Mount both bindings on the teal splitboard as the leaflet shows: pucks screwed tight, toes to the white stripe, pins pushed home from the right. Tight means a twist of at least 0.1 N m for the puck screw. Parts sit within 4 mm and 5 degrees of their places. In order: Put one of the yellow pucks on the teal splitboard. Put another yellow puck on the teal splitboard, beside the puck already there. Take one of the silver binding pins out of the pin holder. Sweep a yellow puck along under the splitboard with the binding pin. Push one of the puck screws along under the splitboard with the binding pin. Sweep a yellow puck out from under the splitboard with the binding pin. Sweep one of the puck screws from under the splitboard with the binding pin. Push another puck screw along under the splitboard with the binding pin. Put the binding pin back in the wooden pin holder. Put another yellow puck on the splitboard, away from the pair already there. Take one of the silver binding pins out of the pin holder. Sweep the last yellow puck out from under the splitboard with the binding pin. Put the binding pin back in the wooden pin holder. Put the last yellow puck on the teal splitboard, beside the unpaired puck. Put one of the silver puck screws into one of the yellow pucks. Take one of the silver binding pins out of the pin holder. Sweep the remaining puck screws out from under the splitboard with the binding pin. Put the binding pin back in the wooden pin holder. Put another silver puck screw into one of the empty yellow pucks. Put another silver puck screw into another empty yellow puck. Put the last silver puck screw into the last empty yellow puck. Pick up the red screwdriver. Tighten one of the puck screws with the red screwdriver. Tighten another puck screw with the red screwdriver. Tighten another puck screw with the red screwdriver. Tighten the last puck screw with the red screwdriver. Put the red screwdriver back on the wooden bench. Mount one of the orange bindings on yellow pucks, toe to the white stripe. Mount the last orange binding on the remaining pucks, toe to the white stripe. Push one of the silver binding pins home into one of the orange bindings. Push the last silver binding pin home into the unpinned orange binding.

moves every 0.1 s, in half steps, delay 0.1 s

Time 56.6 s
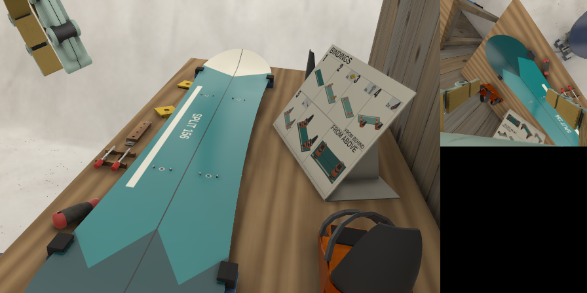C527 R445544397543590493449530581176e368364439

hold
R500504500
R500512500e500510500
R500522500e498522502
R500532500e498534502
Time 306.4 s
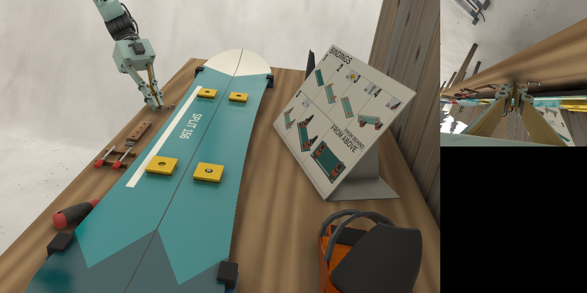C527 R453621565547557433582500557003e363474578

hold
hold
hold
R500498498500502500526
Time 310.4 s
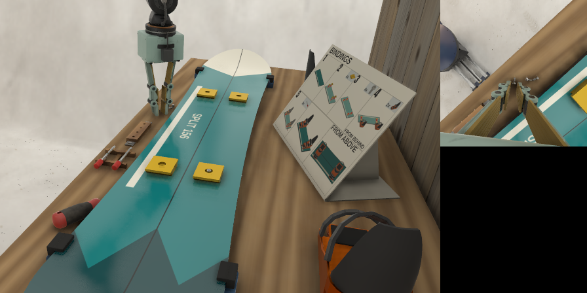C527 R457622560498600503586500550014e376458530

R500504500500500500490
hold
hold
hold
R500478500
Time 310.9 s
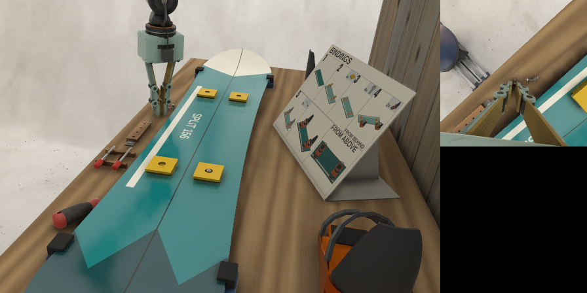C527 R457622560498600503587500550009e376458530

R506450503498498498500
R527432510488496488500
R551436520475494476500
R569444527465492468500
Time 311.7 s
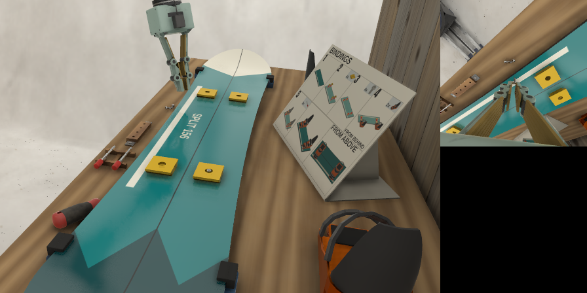C527 R477603567527593474581493559009e368456544

R586482534456488459500
R593490537452488456500
R597496540449488453500
R595506539448486455500
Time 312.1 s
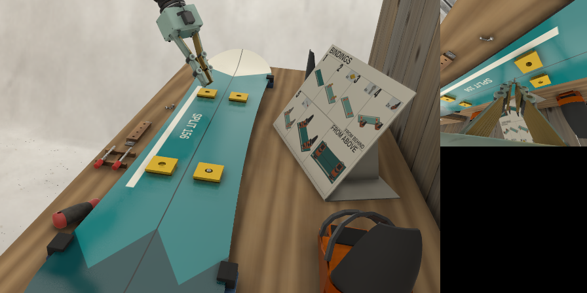C527 R495599574551571452574492567009e370468560

R589516536450486458500
R580520533456486461500
R566522531463486466500
R547518522470488473500
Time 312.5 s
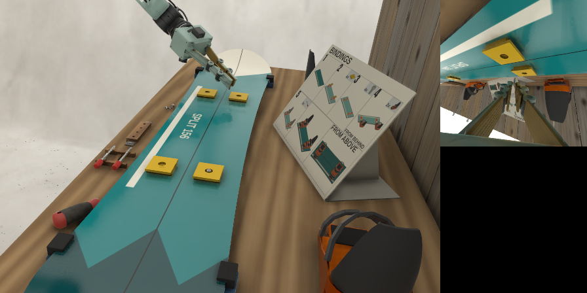C527 R513602581568539438568498573009e378494577

R530514513480492483500
R515508506489494490500
hold
hold
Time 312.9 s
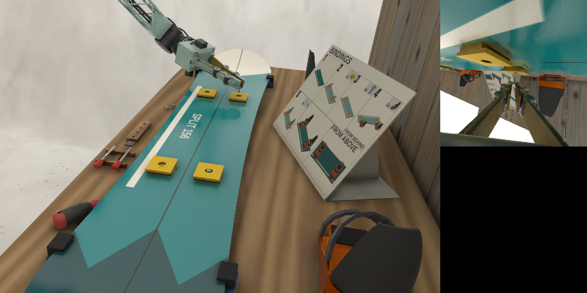C527 R518604583574524438564500577009e383508582

hold
hold
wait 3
R500510500
R502518502
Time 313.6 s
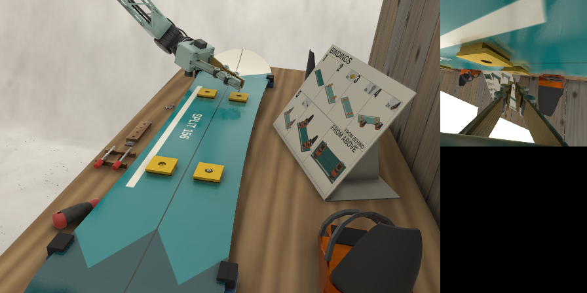C527 R518604583575524438564500577009e382508582

R502522502
R500518500
R500514500
R500510500
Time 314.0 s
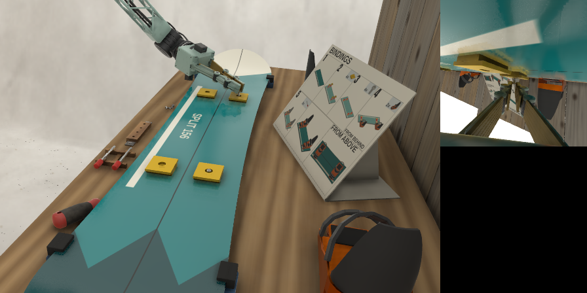C527 R518608583575524438564500577009e383511583

R500508500
R500508500
hold
hold
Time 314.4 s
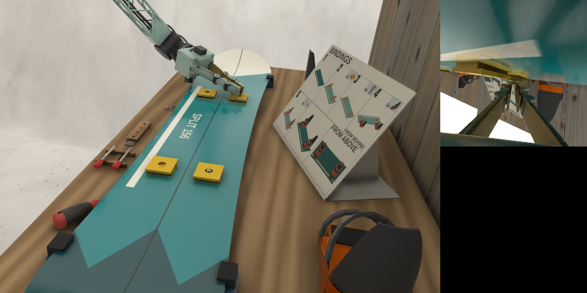C527 R518610583575524438564500577009e384513583

hold
hold
R500500500500500500512
hold
hold
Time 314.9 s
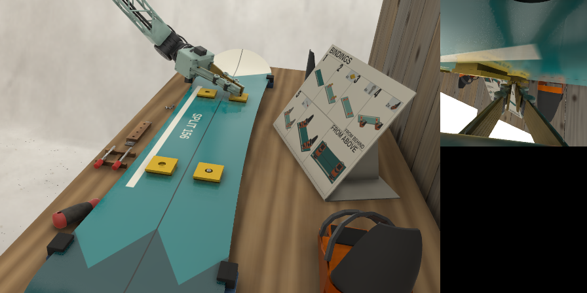C527 R519610583575524438564500577010e384513583

hold
R500494502
R493474507
R482450509502504500524
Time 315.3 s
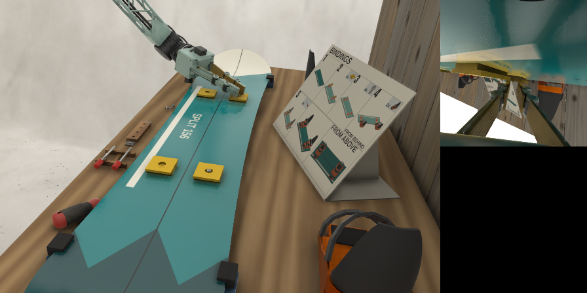C527 R519610584575524438564500577022e384512583

R467440505514514498500
R456448497529528496500
R449460490539540494500
R446476485543546495500
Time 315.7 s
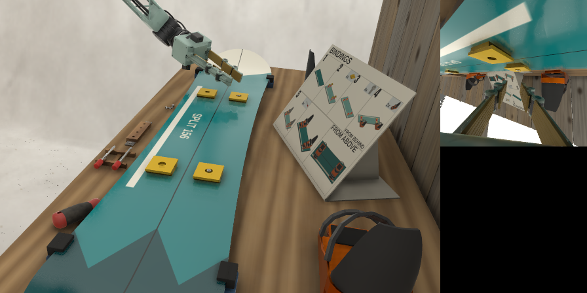C527 R512599585569529434571491570045e379503583

R444484481545548495500
R442490481545548495500
R442492481545548495500
R442498481547548495500
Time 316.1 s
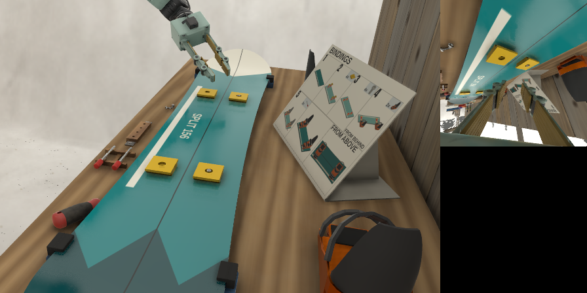C527 R500595581549549428587469538046e377496580

R444500481547548497500
R444504483547548497500
R444510483549548500500
R442512483549548500500
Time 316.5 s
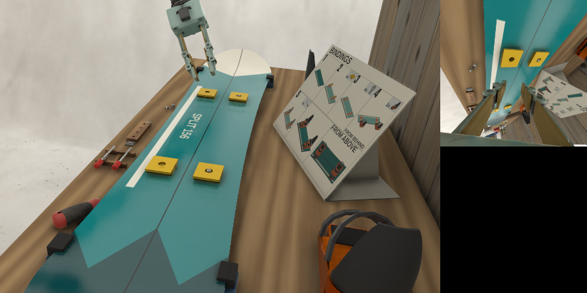C527 R487595577527573437590458491046e376482569

R442516483549548500500
R442520483549548500500
R442524481549548500500
R442528483551548500500
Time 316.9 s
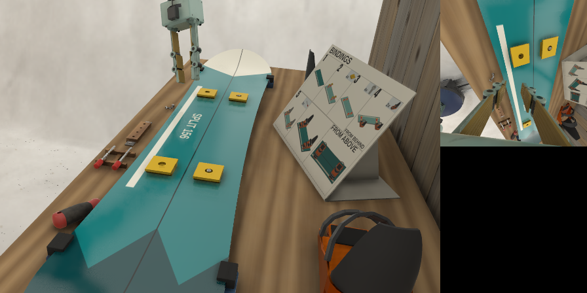C527 R476598574513588454581464454046e374471559

R442532483551548500500
R444534483548548502500
R450534484544542503500
R459532488536534502500
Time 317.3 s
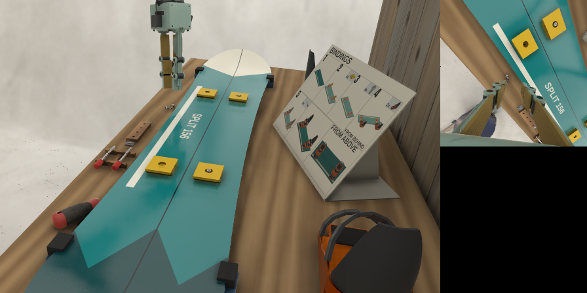C527 R463606571505599486555486418046e369455540

R473520490526524502500
R485512494514514502500
hold
hold
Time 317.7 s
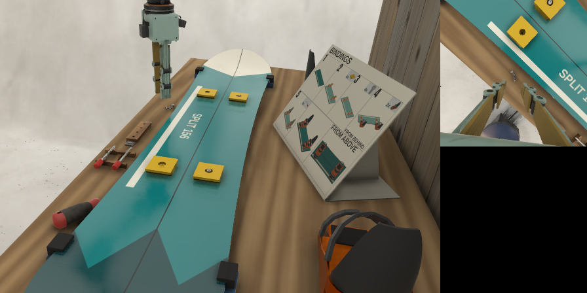C527 R458610569504600501543499410046e368452535

hold
hold
hold
hold
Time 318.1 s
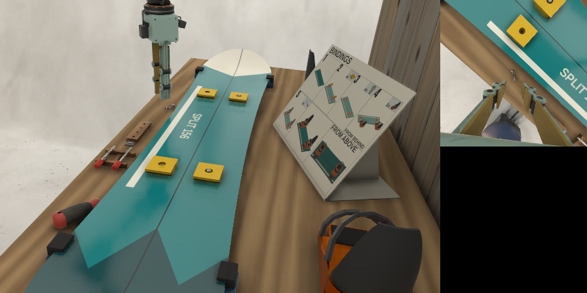C527 R458610569503600501543499409046e368452534

hold
R500522500502498500472
R500542500
R500550498
R498540498500498500500
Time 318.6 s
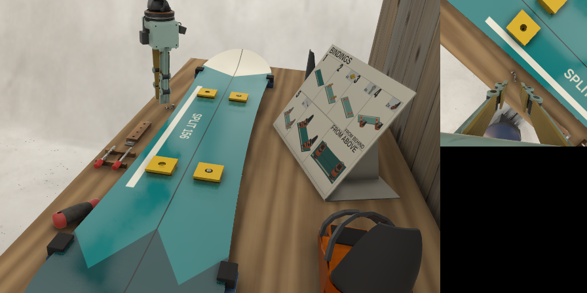C527 R458616569503600502543500410027e370454535

R500528498
R502522500
R500516500
R500512500
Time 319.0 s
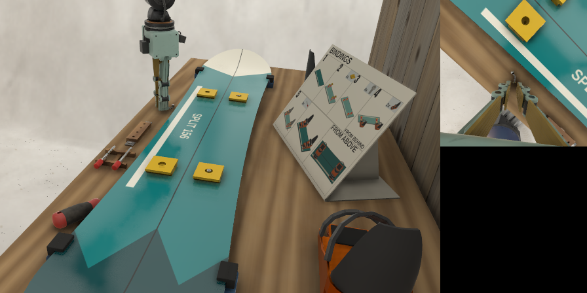C527 R458622569503600502544500410018e373458536

hold
R500504500500500500483
hold
hold
hold
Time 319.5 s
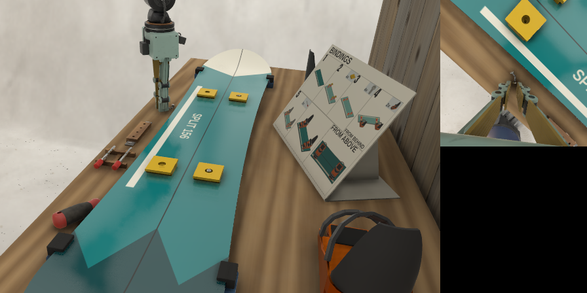C527 R458622569503600502544500410017e374458536

hold
hold
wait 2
R500474500
R504446503502504502500
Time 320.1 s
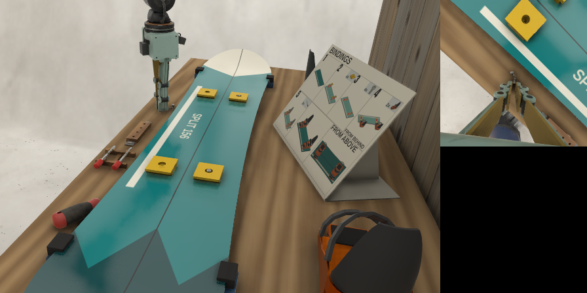C527 R458621569503600502544500410009e373457535

R513432506510518514500
R527442510518534529500
R537452512524542538500
R540460514528546541500
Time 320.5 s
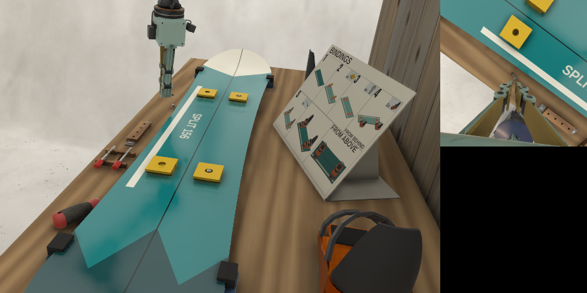C527 R461609570492599509527511404009e374457532

R540468516530548541500
R538472516530548541500
R538476514530548541500
R538482514532548542500
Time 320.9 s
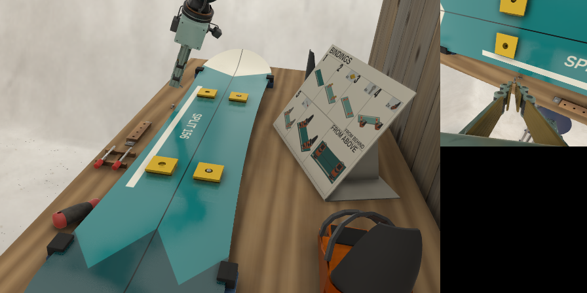C527 R469602573472590532488530405009e388471523

R538488514532550543500
R538490514532550543500
R540496514530548543500
R540500514530548543500
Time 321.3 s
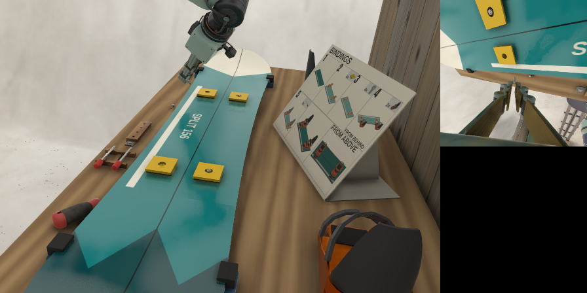C527 R477599576463572559447536423009e401487513

R538504516530550543500
R538506514530550541500
R539512512528550541500
R539518512526548543500
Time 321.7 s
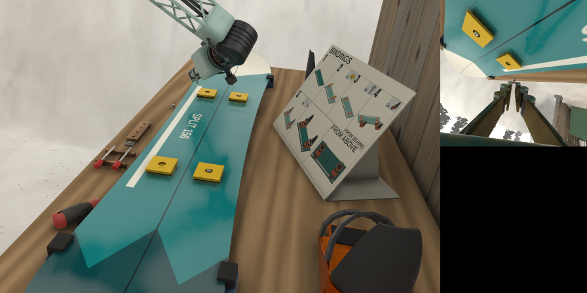C527 R486600580471545584413524457009e409502502

R539520512526548543500
R537522512522544538500
R525518506516534527500
R514512504510520516500
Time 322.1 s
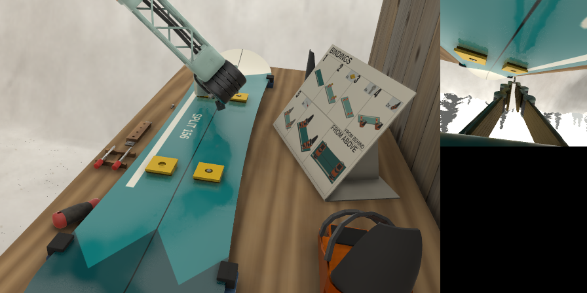C527 R493603582486527595401504485009e412507498

R506504503
R502502502500502502500
R500500500498500502500
hold
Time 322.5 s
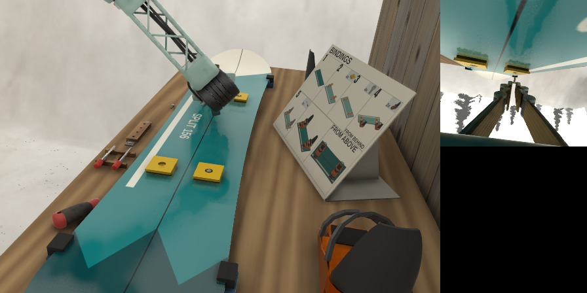C527 R494604583491524597400500491009e412508497

hold
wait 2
R500510502
R500518502
R502522502502500498500
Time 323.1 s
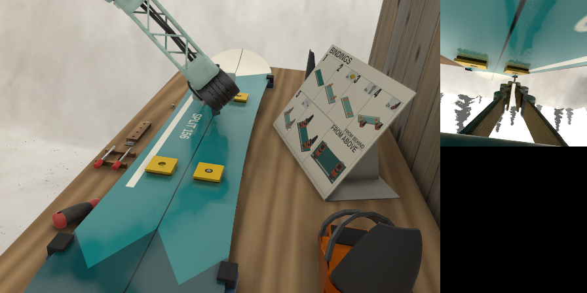C527 R494605582491524597400500491009e412508497

R502518500
R500516500
R498512500
R500512498
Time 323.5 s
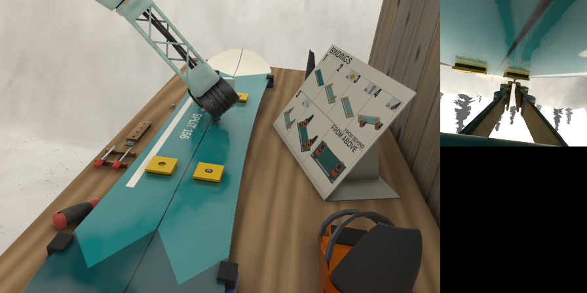C527 R494609583491522597400501491010e413512497

R500514500496500501500
R500516500
hold
hold
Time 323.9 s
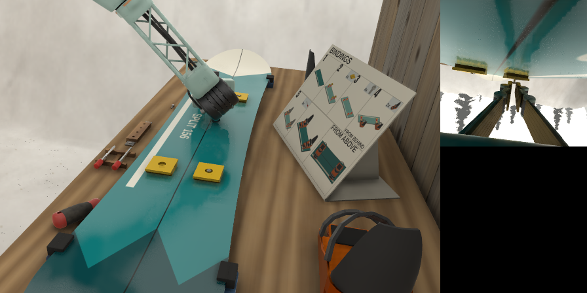C527 R494609582491523597400501491010e414512497

hold
R500508502
R500504500
R502504502
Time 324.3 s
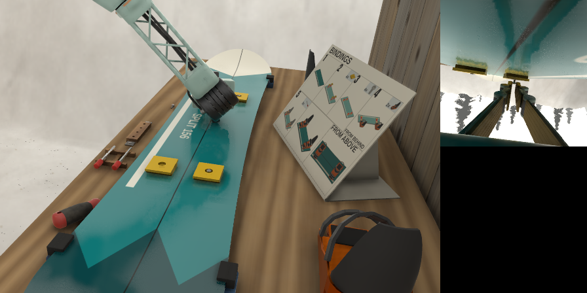C527 R495609582491523597400500491009e413512497

hold
R501504504
R501504504
R499504506
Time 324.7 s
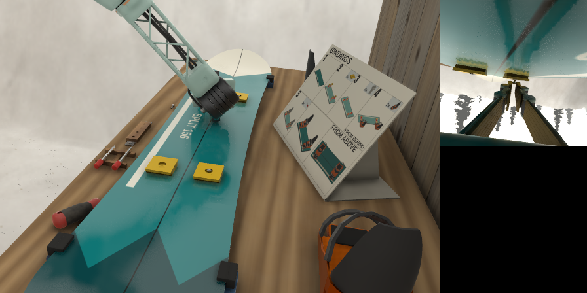C527 R495609582491524597400500491009e413512497

hold
R497504504
hold
R496504501
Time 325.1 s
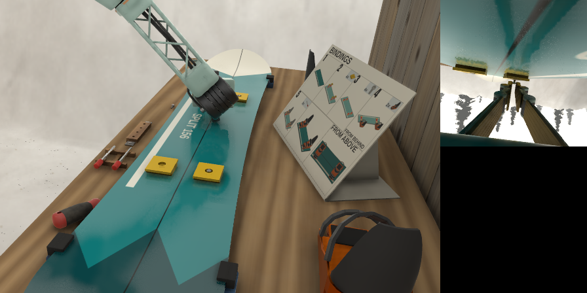C527 R494609582492524597400500491009e413511497

R498504500
R500504498
hold
R502504500
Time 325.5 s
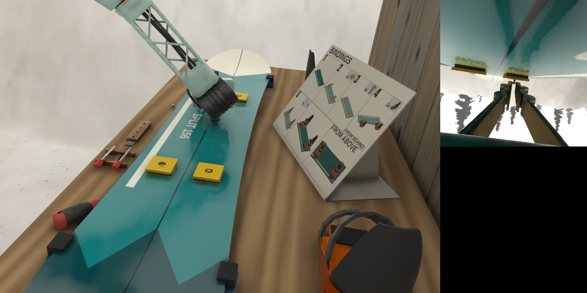C527 R494609582491523597400500491009e413512497

R502506502
R500510502
R500512502
hold
hold
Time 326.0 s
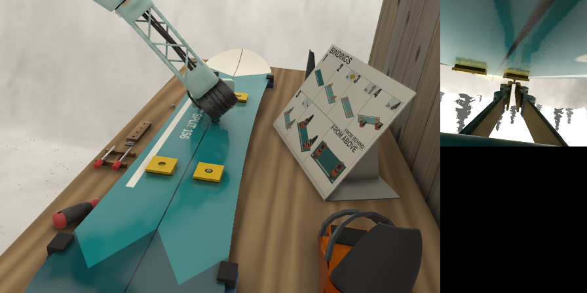C527 R494609582491523597400501491009e413512497

hold
R500508498
R501504496
R502502498
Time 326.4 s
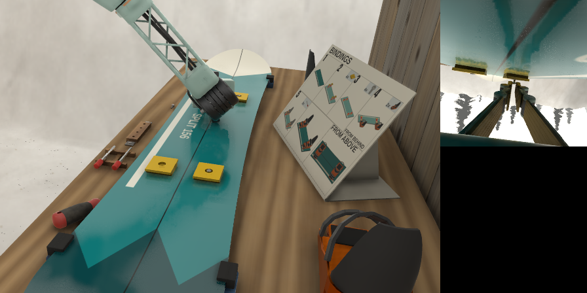C527 R494609582491523597400500491009e413512497

R506502503
R505502505
R501502506
R497502508
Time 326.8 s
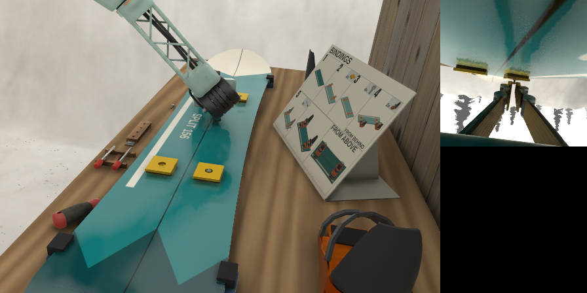C527 R495609582491524597400500491009e413512497

R495504507
R493504503
R494504499
R494504497
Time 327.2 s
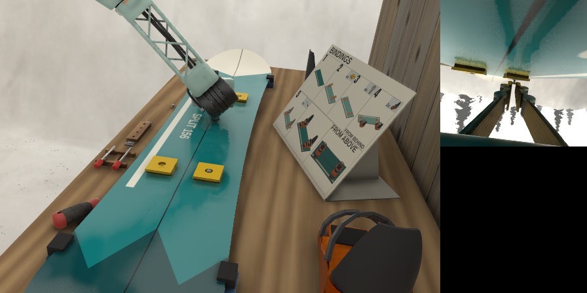C527 R494609583492524597400501491009e413511498

R499504494
R501504494
R505504497
R504504501
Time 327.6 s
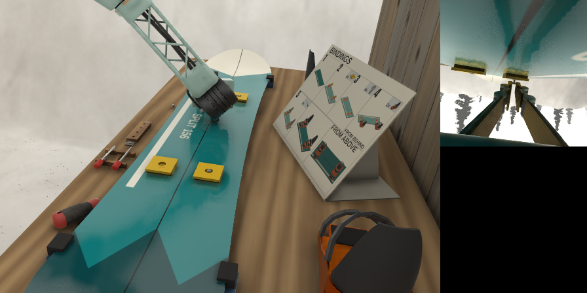C527 R494609582491523597400500491009e413511497

R502504502
R499508504
R499512504
hold
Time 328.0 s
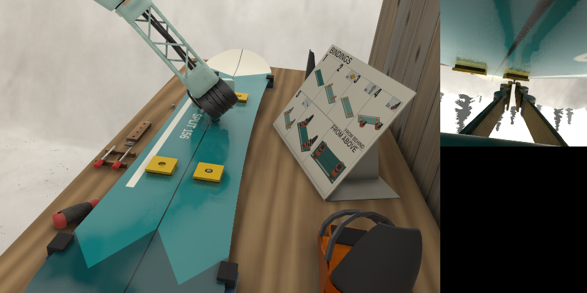C527 R494609582491523597400500491009e413512497

R502512502
hold
hold
R499502504
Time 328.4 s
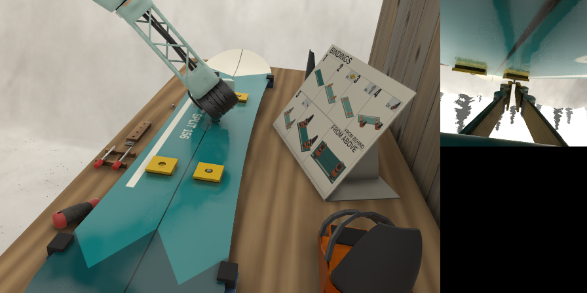C527 R494609582491523597400500491009e414512497

R499494504
R500484502
R500478500
R500482500
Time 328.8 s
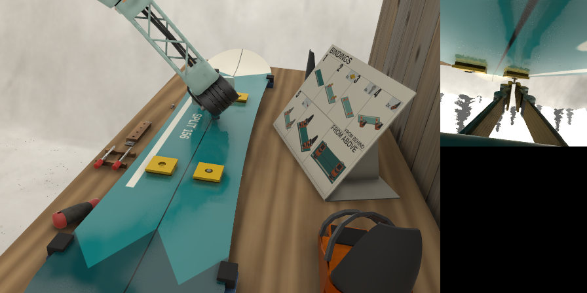C527 R494607583491524597400500491009e413510498

R500490500
R500496500
hold
hold
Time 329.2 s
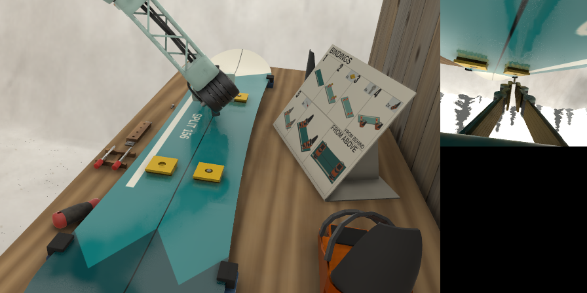C527 R494605583491524597400500491009e412508497

hold
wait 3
R500502502486500500500
R500504502474500498500
R500502502474500498500
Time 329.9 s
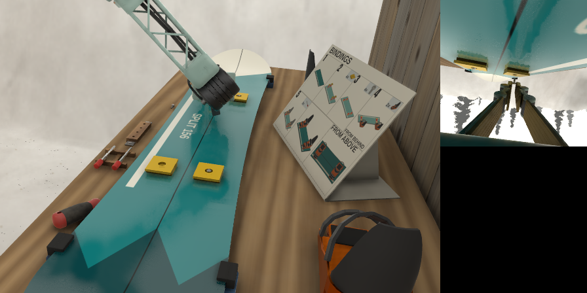C527 R494606583491528595400500491009e412507498

R500502500482500499500
hold
hold
hold
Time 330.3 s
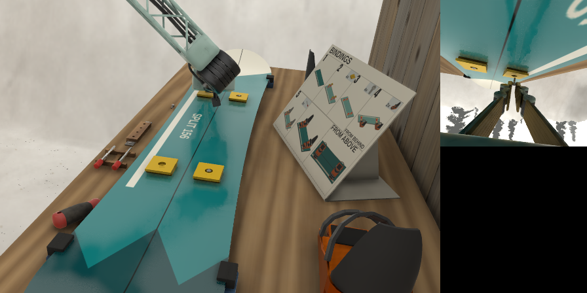C527 R494606583491539592400499491009e409500500

hold
hold
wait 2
R502508500
R502516500
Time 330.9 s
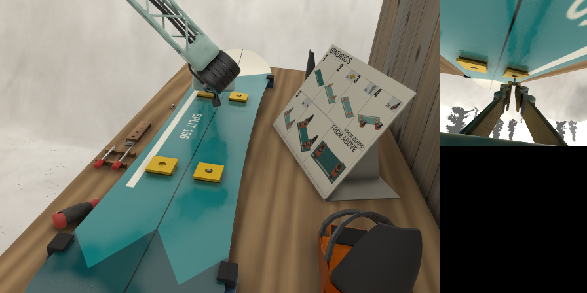C527 R494606583491538592400499491009e409501500

R502518500
R500512500
R500508500
R500508500
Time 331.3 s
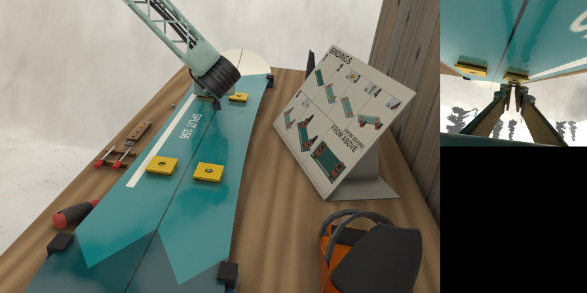C527 R495609583491538592400499491009e410503500

hold
hold
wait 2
R500500500500500500512
hold
